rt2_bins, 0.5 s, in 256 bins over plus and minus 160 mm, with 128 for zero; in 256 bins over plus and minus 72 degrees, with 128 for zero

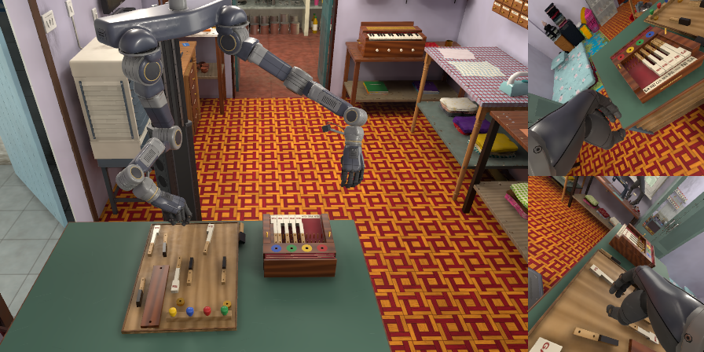R 305 -307 925, 6 5 -100, 72 69 8, 20, tips 15 29 125, 24 64 126, 7 65 126, -10 40 66, -22 39 60. L 646 198 991, -13 5 -99, -64 76 12, 20, tips 15 -29 124, 21 -64 125, 4 -64 126, -12 -65 122, -28 -67 109. Base. Camera 1282 -954 1890, -55 62 -56, 75 67 0

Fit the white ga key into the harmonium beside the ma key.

0 87 94 108 128 128 128 202 128 128 128 128 128 128 128 128 128 128 128 128 128 128 128 128 128 128 128 128 128 203 128 128 128 128 128 128 128 128 128 128 128 128 128 128 128 128 128 128
